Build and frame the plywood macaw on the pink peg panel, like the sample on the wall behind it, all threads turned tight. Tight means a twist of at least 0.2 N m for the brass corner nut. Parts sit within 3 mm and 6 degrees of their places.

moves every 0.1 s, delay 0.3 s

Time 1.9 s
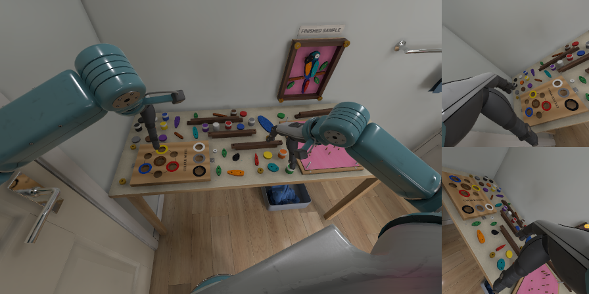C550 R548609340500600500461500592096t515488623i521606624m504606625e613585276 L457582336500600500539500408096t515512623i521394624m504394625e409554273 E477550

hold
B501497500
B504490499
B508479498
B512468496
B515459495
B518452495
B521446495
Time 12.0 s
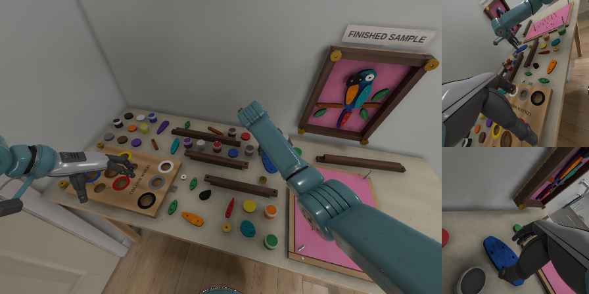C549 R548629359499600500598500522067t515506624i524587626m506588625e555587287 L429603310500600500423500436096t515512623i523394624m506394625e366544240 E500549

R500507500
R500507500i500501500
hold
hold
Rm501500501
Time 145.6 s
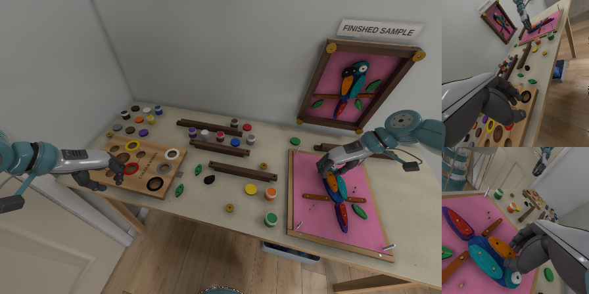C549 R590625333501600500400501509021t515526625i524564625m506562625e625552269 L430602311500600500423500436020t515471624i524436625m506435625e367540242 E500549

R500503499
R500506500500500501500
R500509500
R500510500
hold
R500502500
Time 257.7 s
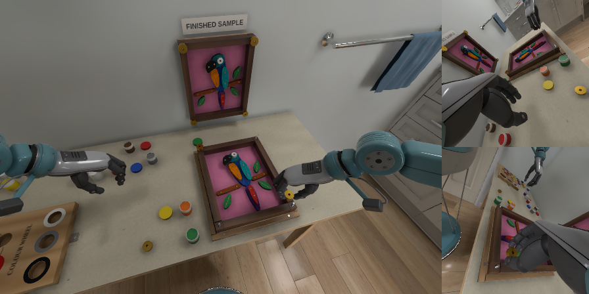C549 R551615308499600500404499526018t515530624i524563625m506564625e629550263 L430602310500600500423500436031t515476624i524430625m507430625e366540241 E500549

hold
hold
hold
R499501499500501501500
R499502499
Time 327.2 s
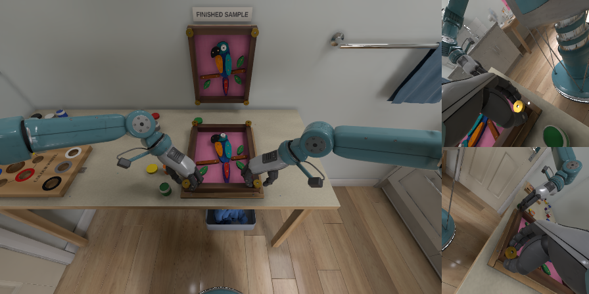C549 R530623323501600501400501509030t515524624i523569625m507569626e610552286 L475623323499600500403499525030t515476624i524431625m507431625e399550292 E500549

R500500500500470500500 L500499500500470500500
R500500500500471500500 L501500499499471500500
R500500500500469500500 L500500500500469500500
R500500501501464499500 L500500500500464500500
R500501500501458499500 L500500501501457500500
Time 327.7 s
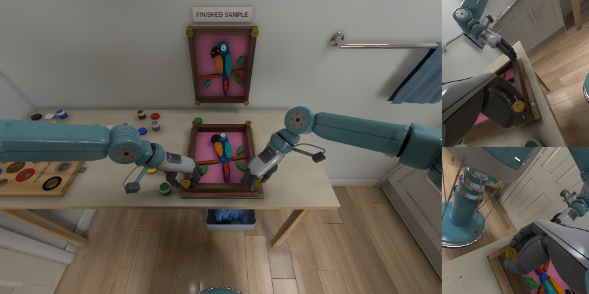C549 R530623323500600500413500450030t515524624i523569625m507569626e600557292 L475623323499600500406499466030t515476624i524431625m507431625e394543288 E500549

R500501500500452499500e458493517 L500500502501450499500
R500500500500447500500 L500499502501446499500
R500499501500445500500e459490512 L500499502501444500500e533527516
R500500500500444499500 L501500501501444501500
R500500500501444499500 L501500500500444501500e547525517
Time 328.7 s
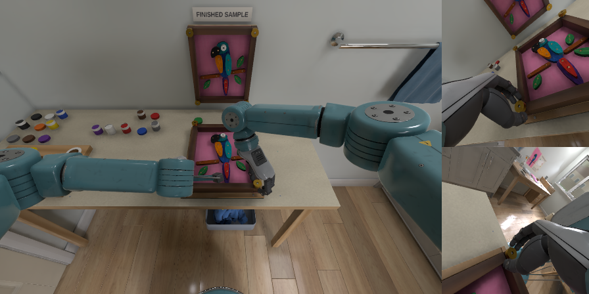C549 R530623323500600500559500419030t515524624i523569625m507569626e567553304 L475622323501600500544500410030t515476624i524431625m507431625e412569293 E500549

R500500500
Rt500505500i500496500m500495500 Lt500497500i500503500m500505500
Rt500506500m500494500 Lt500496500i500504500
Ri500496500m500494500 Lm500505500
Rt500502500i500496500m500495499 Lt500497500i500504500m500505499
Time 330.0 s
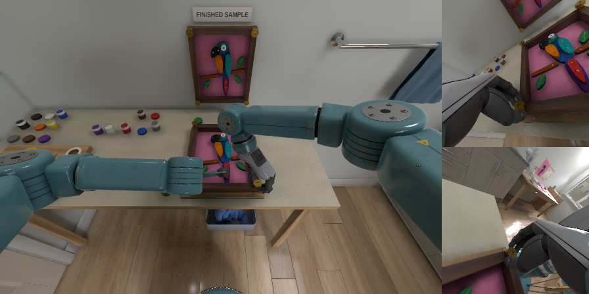C549 R530623323500600500565500424018t515530624i523564625m506563625e566553304 L475623323500600500550500413019t515470624i524436625m507437625e415570293 E500549

R501500500501547500500 L500500500500547500500m500509497
R501500500500554500500t502513496i499494498 L500500500500554500500e455474485
R500500500499556500500t502514496m500493498e535506492 L500500500500556500500
R500500500500556501500t502516495i499493498m500492497 L500500499499556499500
R500500500500554501500t503518495i499492498e545502486 L500500499499554499500
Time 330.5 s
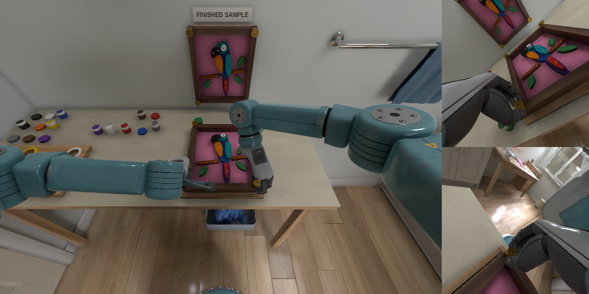C549 R530623323500600501523501403018t514530624i523564625m506563625e570554303 L475623323499600500505500400017t516469624i524437625m506439625e406565291 E500549

R500500500500549501500 L501501498499550499500
R500500500500543500500t502517495 L501501498500543499500e499467506
R500500499500535500500t502516495 L501500498500535499500
R500500499500530501500t502514495i499493497 L500500499499530500500
R500500499500528501500t502514496i499493498m499493498e523497487 L500500500499528501500e508495507
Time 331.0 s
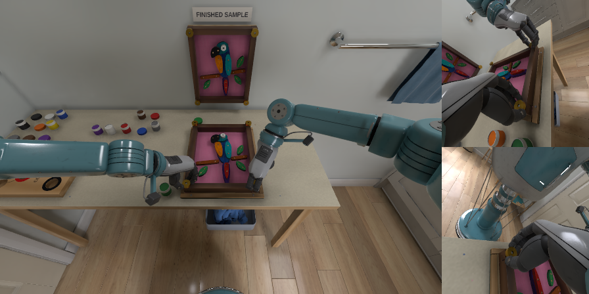C549 R530623323500600501434501425017t515531624i524564625m507562625e590556298 L475623323500600500421500438017t516469624i524436625m506438625e391550285 E500549

R500500499500528500500i499494498 L501500499500528501500e503518501
R500500500500529500500t502516495i499493498m499492497 L500500499500530500500t500484495
R500500500500532500500 L500500499499533500500
R501500500500536500500m500493497 L500500498499537500500
R501500500500538500500 L500500498500539500500
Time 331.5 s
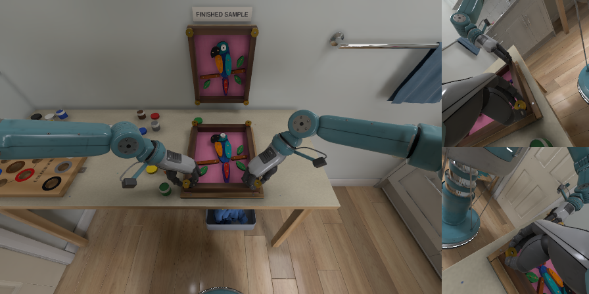C549 R530623323501600500404501471018t514530624i524563625m506562625e604555290 L475622323500600501401500487017t516469624i524436625m506439625e394544289 E500549

R500500499500538501500 L500500498500539500500
R500500499500537501500e510506489 L500500499500538500500
R500500499499538500500 L500500499500538500500
R499500499499541500500 L500500499500541501500
R499500500500546500500 L500500499500546501500t501485496m500508497e542498517
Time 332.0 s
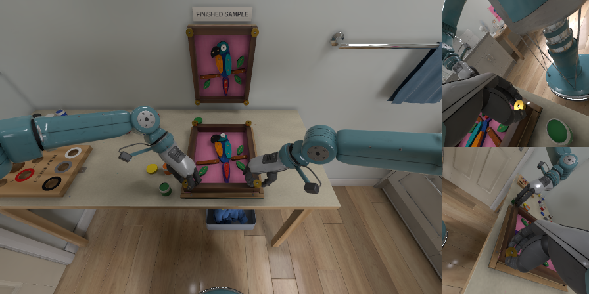C549 R530623323500600501406500535017t514531624i524563625m506562625e613551284 L475623323501600500414500552017t515470624i524437625m506439625e403552293 E500549

R500500500501551500500 L500500499501551501500i498508498
R500500501501555500500 L499500499501554501500m500507497e545491513
R500500501501550500500 L499500500501549501500t502485495i499506498m500506497
R500499501501530500500t504516495 L499499500500529501500
R500499501500511499500 L499500500500510501500t501486496m500505498
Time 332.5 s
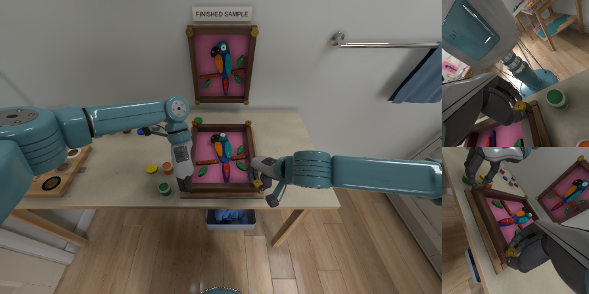C549 R530623322500600500461500592017t514531624i524563625m506562625e612562281 L475622322501600500479500598017t515471624i524438625m506439625e422553301 E500549

L499500500501502502500t501485496
Lt501483495i499507498m499506497
hold
Rt502511497i499495498m500495498 Lt500489497i499504499m500504498
Rt500503500i500499500m500499500 Lt500497500i500501500m501501500
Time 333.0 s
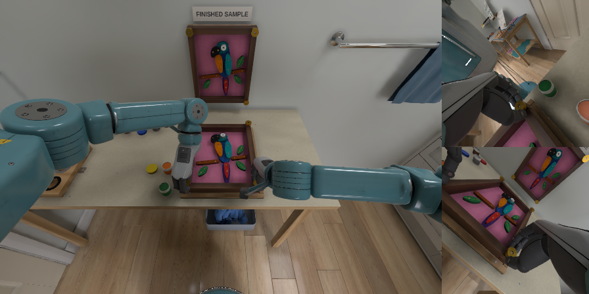C549 R530623322500600500497500600017t515531624i524563625m506562625e603570284 L475622322501600500515500599017t515471624i524438625m507439625e433552304 E500549

Rt500499500i500501500m500501500 Lt500501500i500499500m501499500
Rt500499500i500502500m500502500 Lt500501500i500499500m500498500
R500500500t500499500i500502500m500502500 Lt500502500i500498500m500498500
Rt500499500i500503500m500503500 Lt500502500i500497500m500497500
Rt500497499i500503500m500504500 L499500500500500500500t500504500i500496500m500493500
Rt501496499 L500500500t500503500
Rt501498500m500503500 Lt500501500i500497500
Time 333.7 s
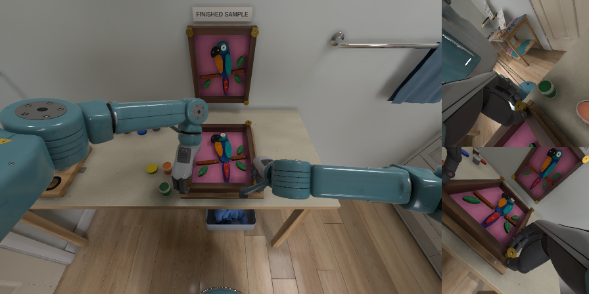C549 R530622323500600500497500600023t514527625i524565625m506564626e603570285 L475622322500600500515500599022t515474625i524436625m507437625e433552304 E500549

Ri500501500m500502500
R500500500500494500500 L500500500500493500500
R500501500500473500500e519484492 L500500500500473500500e481500497
R500501500500454500500 L500500500500455500500
R500500499499447500500 L500500500500447500500
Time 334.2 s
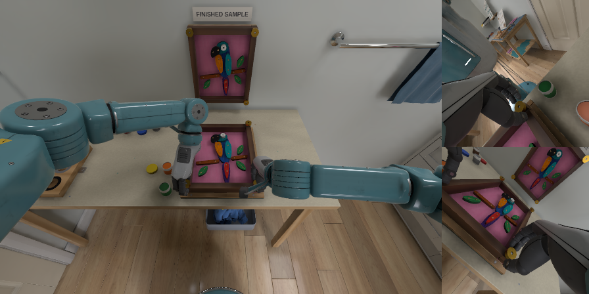C549 R530623323500600500496500600029t515524624i524568625m506569626e603570285 L475622322500600500514500599030t515476625i524431625m507430625e433552304 E500549

R500500499499448500500 L500500500500448499500e454500486
R500499500500453501500i500501500 L499500501500454499500
R501499501500459501500 L499500500500459500500
R501500501500463501500 L500500500500462500500e468495485
R500500501500463500500 L500499500500463499500
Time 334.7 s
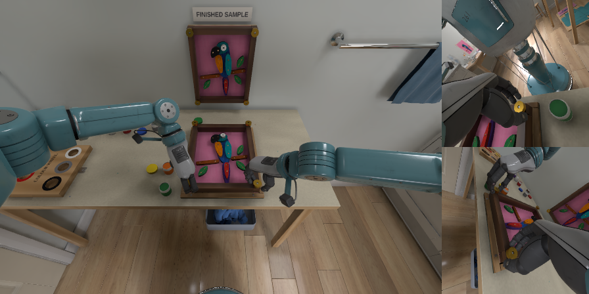C549 R530623322501600500425501566029t515525624i524569625m506569625e613559281 L475623323500600500438500578030t515476625i524431625m507430625e416553300 E500549

R499499501500462500500 L500499500500462499500
R499499500499460501500e484515510 L500500500500461500500e477487486
R499499499499463501500 L500500500500464500500
R500500499500467500500 L500500500500468500500
R500500500501470500500 L500500500500470500500
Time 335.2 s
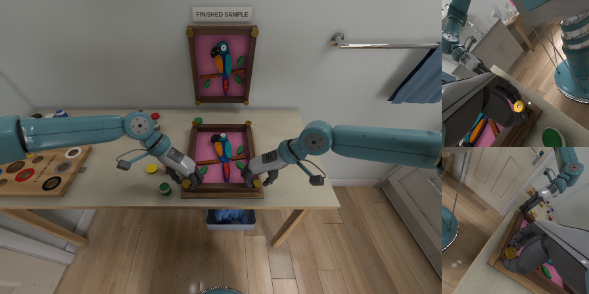C549 R530623323501600501400501503030t515525624i524570625m506569625e611552286 L475623323500600500402500519030t515476625i524431625m507430625e400550292 E500549

R499501500500471500500 L500500500500471499500
R500500500500472500500 L501500499500472499500
R500500500500471499500 L501500499499471500500
R500500500500466499500e470497516 L500500500500465500500
R499500500500459500500 L500500501501458500500
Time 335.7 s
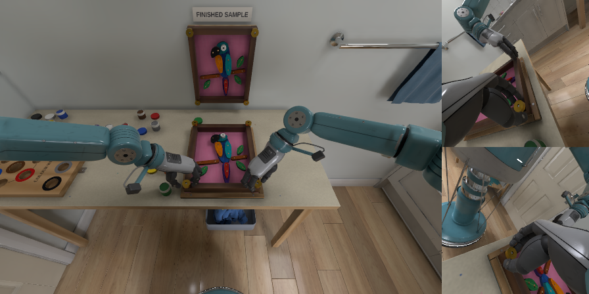C549 R530623323499600500415500448030t515525624i524570625m506569625e600558292 L475623323500600500407500464030t515476625i524431625m507430625e394541289 E500549

R500500500501452500500e458494518 L500500502501451500500
R500500500501447500500 L500499502501446500500
R500500501500445499500e457491512 L500499502501444499500
R500500501500444499500 L500500501501444500500
R500500501501444499500 L500500501500444500500e546525518
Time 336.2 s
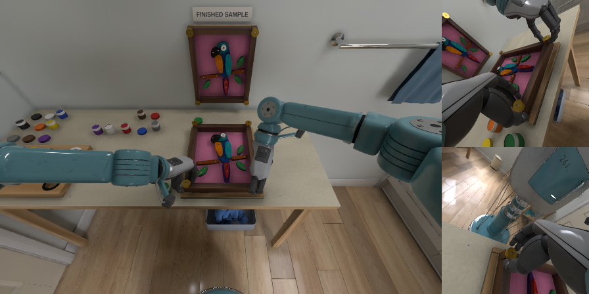C549 R530623323499600500472500404030t515525624i524570625m506569625e584557300 L475623322499600499455499411030t515476625i524431625m507430625e393554286 E500549

R500500500501449500500 L501500500500449501500
R500500499500469500500 L501500499500469501500
L500501499500488501500
hold
hold
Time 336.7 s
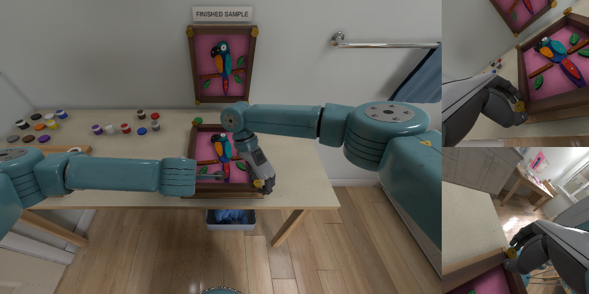C549 R530622323500600500562501421030t515525624i524570625m506569625e567553304 L475622323501600500546500411030t515476625i524431625m507430625e412568293 E500549

hold
R500500500500500500500t500501500i500501500m500499500 Lt500498500m500501500
Rt500505500i500495500m500495500 Lt500493500i500504500m500505500
Rt500505500i500491500
Rt500505500i500496500m500495500 Lt500494500i500504500m500505500
Rt500500499i500496500m500496500 Lt500500499i500505500m500505500
Rt500505499i499499500m500498499 L500500500
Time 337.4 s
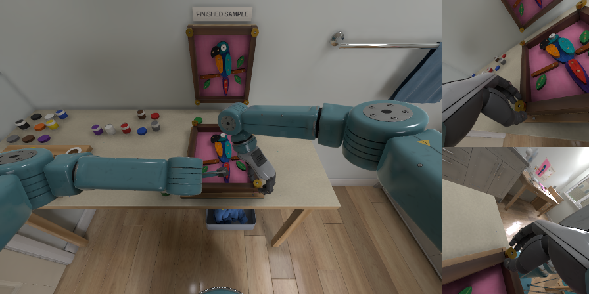C549 R530622323500600500565500424025t515527625i524567625m506566626e566553304 L475622323500600500550500414024t515472625i524433625m507433625e415569294 E500549

Rt501512497i499496499m500496498 Lt500494498i499501499m500502499
Rt502519495i499493498m500493497 Lt501486497i499503499m499504498
Rt502518494 Lt502479495i498506498m499506497
R501500500500514500500t502519494i499492497m499491496e502499500 L500500500500514500500t502480494i499508498m499507497
R501500500500536500500 L500500501500536500500
R501500500500551500500 L500500501500551500500i499509497e457474488
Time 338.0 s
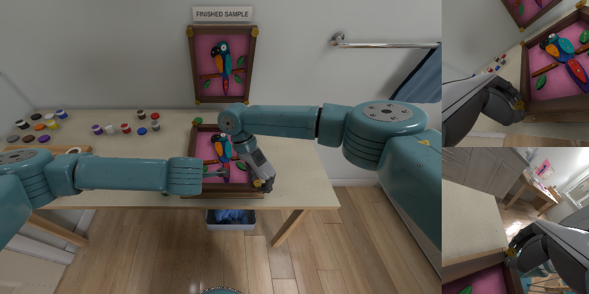C549 R530622323500600500565500424018t515530624i524563625m506563625e566553304 L475622322500600500550500414018t515470624i524436625m506437625e415569294 E500549

R501500500500556500500m500492497 L500500501500556500500t501483495
R501500500500556500500e537505492 L500499501500556500500i498508498
R500500500500556500500 L500500500500556500500
R500500500499554501500 L500500500500554499500e480469492
R501500500499549501500e543501484 L501500499499549499500
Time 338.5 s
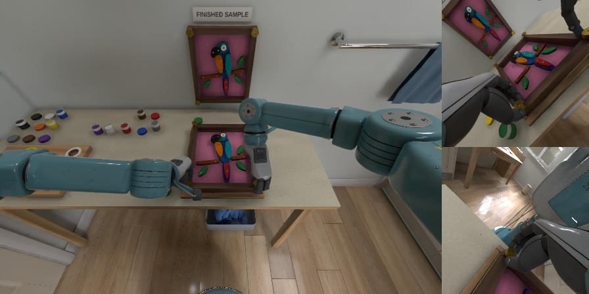C549 R530623323500600501497501400017t514530624i524563625m506562625e574555303 L475623322500600500479499402016t515468624i524436625m505438625e400561289 E500549

R501500500500541501500 L501500499500541499500t501485495m501507497
R500500500500533501500 L501500500500533499500t501486495i499507497
R500500500500528501500 L501500500500528500500t501487496i499507498
R500500500500527500500t502513497i499494499m500495498 L501500500500527500500m500507498e506498505
R500500499500528500500t502512497 L501499500500528500500t501483495i499508498m500507497e501520499
